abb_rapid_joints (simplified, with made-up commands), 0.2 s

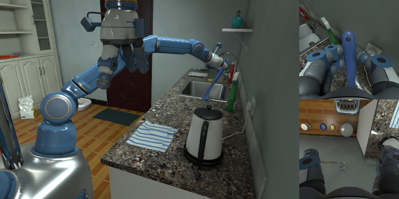R joints -36 27 15 64 -20 104 -42, 376 44 465, 0 0 -100, 0 100 0, 115, tips 0 -72 116, 15 70 117, -15 70 117. L joints 34 36 -14 46 -14 23 98, 560 745 364, 60 65 -47, 74 -68 -1, 19, tips 0 22 115, 15 -19 117, -15 -19 117. Torso joints 248. Camera 571 -297 551, -34 87 -36, 93 37 2
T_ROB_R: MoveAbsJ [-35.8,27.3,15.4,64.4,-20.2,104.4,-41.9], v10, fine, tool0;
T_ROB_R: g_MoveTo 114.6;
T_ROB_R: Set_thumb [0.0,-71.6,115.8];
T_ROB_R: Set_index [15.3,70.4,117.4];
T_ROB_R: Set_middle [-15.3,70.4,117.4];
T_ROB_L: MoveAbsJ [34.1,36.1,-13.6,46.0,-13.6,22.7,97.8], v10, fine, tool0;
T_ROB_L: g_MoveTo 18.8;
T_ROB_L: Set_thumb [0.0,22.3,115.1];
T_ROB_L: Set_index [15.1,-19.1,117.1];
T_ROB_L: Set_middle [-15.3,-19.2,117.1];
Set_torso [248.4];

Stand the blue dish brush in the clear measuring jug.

T_ROB_R: MoveAbsJ [-35.8,27.3,15.4,64.4,-20.2,104.3,-41.9], v10, fine, tool0;
T_ROB_L: MoveAbsJ [33.9,35.9,-13.7,46.5,-13.7,22.4,98.0], v10, fine, tool0;
T_ROB_L: g_MoveTo 4.1;
T_ROB_L: Set_thumb [0.0,9.4,107.8];
T_ROB_L: Set_index [15.2,-8.0,111.7];
T_ROB_L: Set_middle [-15.2,-8.3,111.4];
